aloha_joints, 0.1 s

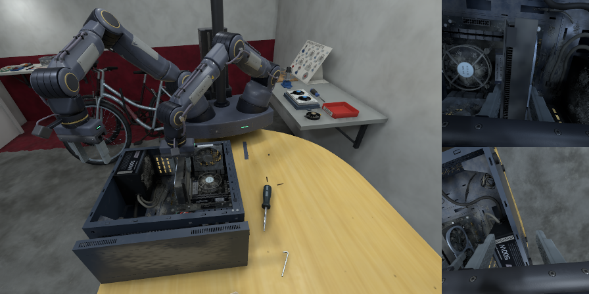R joints 56 28 39 77 -37 76 8, 442 -499 269, -1 1 -100, -38 -93 0, 63. L joints -56 78 -10 55 -1 65 43, 403 -262 133, -4 -1 -100, -17 -99 1, 39. Torso joints 533. Base. Camera 1000 -241 633, -80 17 -58, 24 97 -5
[-0.977, 1.358, -0.172, 0.954, -0.011, 1.127, 0.758, 0.36, 0.975, 0.482, 0.676, 1.345, -0.637, 1.325, 0.148, 0.57, 0.533, 0.000, 0.000, 0.000]

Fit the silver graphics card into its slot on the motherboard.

[-0.979, 1.369, -0.177, 0.929, -0.015, 1.150, 0.765, 0.00, 0.976, 0.480, 0.676, 1.346, -0.637, 1.325, 0.148, 0.57, 0.533, 0.000, 0.000, 0.000]
